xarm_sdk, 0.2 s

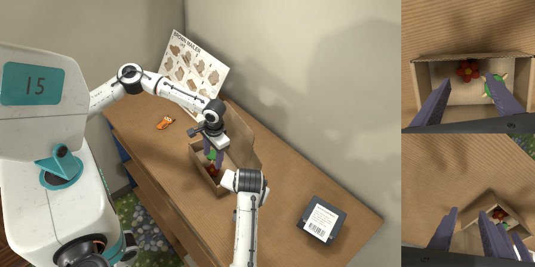R 516 -154 161, 24 32 -92, -58 80 13, 40. L 534 49 91, 0 0 -100, -8 100 0, 67. Base. Camera 180 -496 979, 32 58 -75, 87 -49 0
right.set_servo_cartesian([515.6, -154.0, 160.6, 171.7, 22.3, -147.4])
right.set_gripper_position(265)
left.set_servo_cartesian([533.6, 49.1, 91.3, -179.9, 0.2, -175.5])
left.set_gripper_position(442)
base.move(0.0, 0.0, 0.0)

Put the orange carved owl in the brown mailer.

right.set_servo_cartesian([515.8, -154.1, 160.4, 171.7, 22.3, -147.5])
left.set_servo_cartesian([529.0, 80.9, 121.4, -180.2, -0.2, -173.7])
